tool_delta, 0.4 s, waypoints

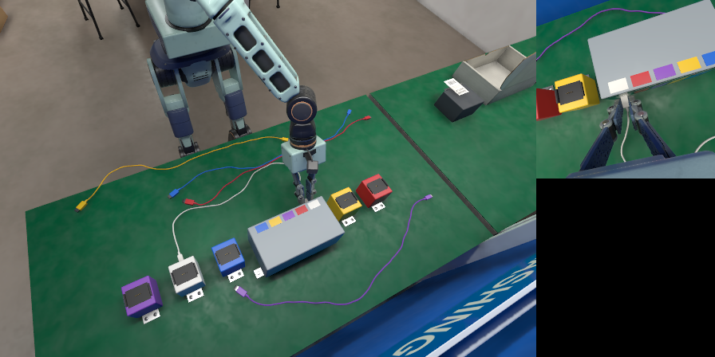R 141 702 355, 16 93 -34, -91 0 -42, 14. Base. Camera 764, 4 86 51, 100 -5 0

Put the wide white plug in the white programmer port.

R498500499500500500515
